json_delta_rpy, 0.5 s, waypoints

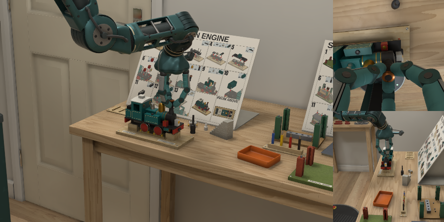R 523 -27 922, 0 -1 -100, -40 -92 1, 7, tips 0 -13 153, 10 6 152, -10 6 152. Base. Camera -599 -1058 1433, 69 64 -33, 69 -73 2

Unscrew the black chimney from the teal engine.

{"arm": {"position": {"x": -0.2, "y": 0.5, "z": 0.5}, "rotation": {"roll": 0.0, "pitch": -0.1, "yaw": 56.6}, "grip": 0.00, "thumb": {"thumb_x": 0.0, "thumb_y": 18.0, "thumb_z": -9.0}, "index": {"index_x": -19.1, "index_y": -12.5, "index_z": -13.0}, "middle": {"middle_x": 18.0, "middle_y": -12.0, "middle_z": -12.0}}, "base": {"forward": 0.2, "left": 0.0, "turn_left": 0.0}}
